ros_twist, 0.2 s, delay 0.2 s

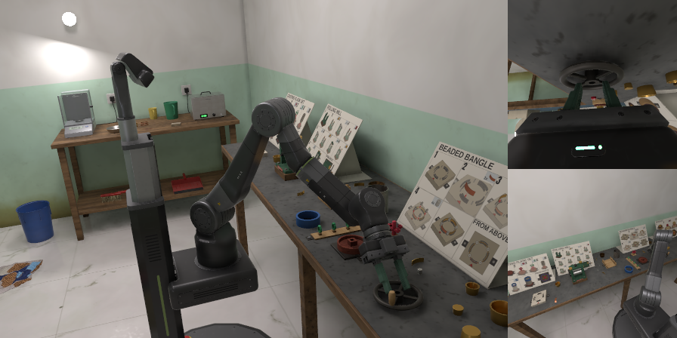R 402 -579 36, -4 -70 -71, 100 -5 0, 38. Base. Camera -163 -1406 688, 25 92 -32, 95 -29 -8

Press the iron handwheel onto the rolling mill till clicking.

twist: {linear: {x: 0.000, y: -0.001, z: -0.007}, angular: {x: 0.00, y: 0.00, z: 0.00}}
gripper: {position: 0.038}
cmd_vel: {linear: {x: 0.000, y: 0.000}, angular: {z: 0.00}}
